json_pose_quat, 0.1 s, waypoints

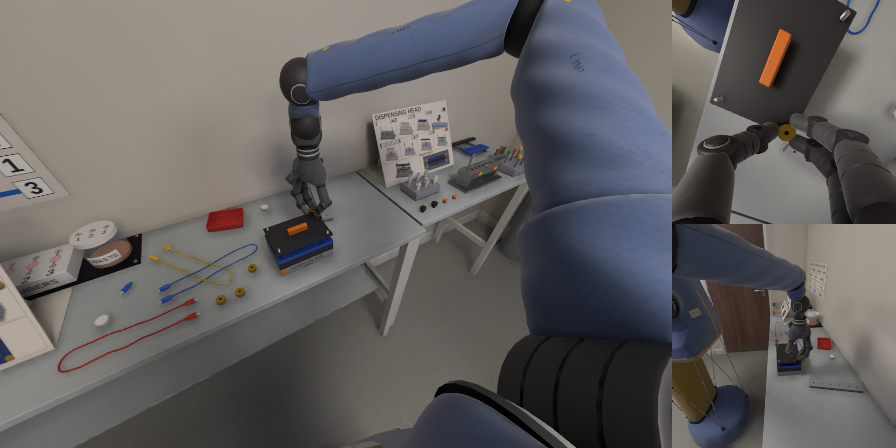R 719 -210 118, -1 0 -100, 88 47 -1, 13, tips 0 -18 176, 15 17 177, -15 18 178. Base. Camera 134 -39 591, 69 -29 -66, -39 -92 0
{"arm": {"position": [0.719, -0.210, 0.118], "rotation": [0.002, -0.515, -0.857, 0.002], "gripper": 0.013, "thumb": [0.000, -0.018, 0.176], "index": [0.015, 0.017, 0.177], "middle": [-0.015, 0.018, 0.178]}, "base": [0.000, 0.000, 0.000]}

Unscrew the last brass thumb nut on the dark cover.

{"arm": {"position": [0.719, -0.211, 0.119], "rotation": [0.002, -0.245, -0.970, 0.003], "gripper": 0.000, "thumb": [0.000, -0.008, 0.172], "index": [0.015, 0.010, 0.175], "middle": [-0.015, 0.009, 0.175]}}
